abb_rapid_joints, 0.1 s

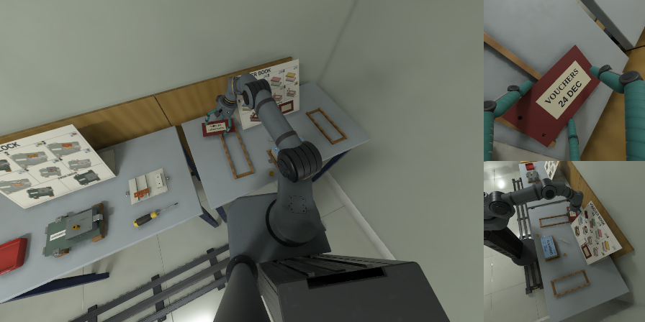R joints 15 -32 77 49 14 61 -23, 679 227 27, -2 42 -91, -8 91 42, 128. Torso joints 773. Base. Camera 1 159 808, 47 -6 -88, -13 -99 0
MoveAbsJ [14.8,-31.9,76.8,48.8,14.1,61.2,-22.6], vmax, fine, tool0;
g_MoveTo 128.0;
Set_torso [772.9];
Set_base [0.0,0.0,0.0];

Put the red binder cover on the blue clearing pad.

MoveAbsJ [14.5,-30.3,78.9,46.7,15.9,63.2,-25.5], vmax, fine, tool0;
Set_base [-0.1,0.0,0.0];
